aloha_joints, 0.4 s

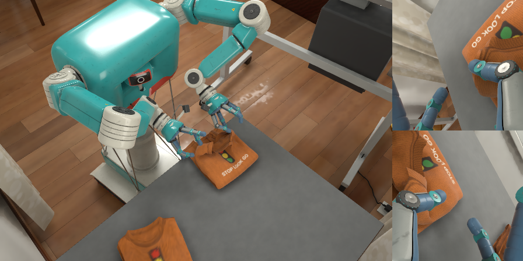R joints 112 32 -115 140 -158 99 44, 438 -92 872, 92 10 -38, 15 -98 9, 40, tips 0 -27 123, 95 0 110, 0 27 123, -94 0 110. L joints 105 36 -105 130 -158 91 25, 485 67 874, 90 -11 -42, -18 -97 -14, 40, tips 0 27 123, 96 0 108, 0 -27 123, -91 0 113. Torso joints 312. Base. Camera 836 -577 1841, -37 46 -81, 78 63 0
[1.827, 0.636, -1.826, 2.264, -2.750, 1.587, 0.444, 0.32, 0.000, 0.027, 0.123, 0.096, 0.000, 0.108, 0.000, -0.027, 0.123, -0.091, 0.000, 0.113, 1.957, 0.564, -2.013, 2.439, -2.760, 1.728, 0.766, 0.32, 0.000, -0.027, 0.123, 0.095, 0.000, 0.110, 0.000, 0.027, 0.123, -0.094, 0.000, 0.110, 0.312, 0.000, 0.000, 0.000]

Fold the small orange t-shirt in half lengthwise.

[1.855, 0.689, -1.790, 2.327, -2.658, 1.555, 0.417, 0.32, 0.000, 0.027, 0.123, 0.096, 0.000, 0.108, 0.000, -0.027, 0.124, -0.096, 0.000, 0.108, 2.031, 0.598, -1.957, 2.468, -2.581, 1.633, 0.775, 0.32, 0.000, -0.027, 0.123, 0.097, 0.000, 0.108, 0.000, 0.027, 0.124, -0.097, 0.000, 0.108, 0.313, 0.000, 0.000, 0.000]
